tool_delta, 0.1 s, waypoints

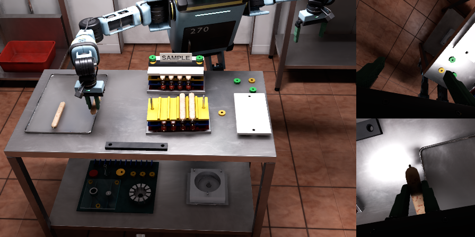R -391 1112 1264, -1 100 0, -100 -1 6, 23. L 533 937 1486, 0 100 -1, -96 0 -29, 110. Base. Camera 1228, -2 69 73, 100 3 0

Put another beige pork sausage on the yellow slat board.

R502443472500500499498 L500500500 B500501500
